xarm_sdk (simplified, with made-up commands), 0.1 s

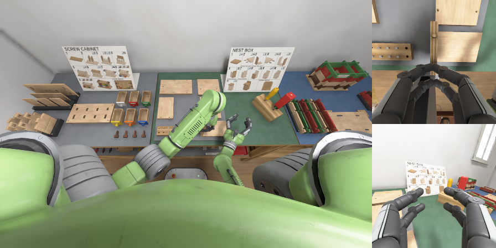R 386 -292 200, 87 -50 0, -49 -85 17, 40, tips 18 -28 146, 18 28 146, -18 28 147, -18 -28 147. L 363 -102 153, 2 -1 -100, 0 -100 1, 0, tips 19 2 144, 18 -7 146, -18 -6 146, -18 6 146. Base. Head 0 65. Camera 87 1 787, 42 0 -91, 0 -100 0
right.set_servo_cartesian([386.4, -291.8, 199.8, 89.2, -80.4, 60.8])
right.set_gripper_position(267)
right.move_thumb(18.4, -27.8, 146.2)
right.move_index(18.4, 27.7, 146.2)
right.move_middle(-18.4, 27.7, 146.5)
right.move_ring(-18.4, -27.6, 146.7)
left.set_servo_cartesian([363.0, -102.3, 153.4, 179.2, -1.4, 0.3])
left.set_gripper_position(0)
left.move_thumb(18.5, 2.1, 144.2)
left.move_index(18.4, -7.1, 146.3)
left.move_middle(-18.4, -6.2, 146.0)
left.move_ring(-18.4, 5.6, 145.8)
base.move(0.0, 0.0, 0.0)
head.move(0.0, 65.1)

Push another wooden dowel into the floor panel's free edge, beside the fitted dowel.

right.set_servo_cartesian([387.8, -292.5, 199.3, 90.3, -80.4, 59.7])
right.set_gripper_position(268)
right.move_thumb(18.4, -28.0, 146.2)
right.move_index(18.4, 28.1, 146.3)
right.move_middle(-18.4, 27.9, 146.0)
right.move_ring(-18.4, -28.1, 146.2)
left.set_servo_cartesian([359.6, -99.4, 133.0, 180.0, 0.3, 0.3])
left.move_thumb(18.9, -0.5, 144.0)
left.move_index(18.4, 3.8, 143.0)
left.move_middle(-18.4, 0.8, 142.9)
left.move_ring(-18.4, -1.4, 142.7)
base.move(-0.1, -0.2, 0.0)
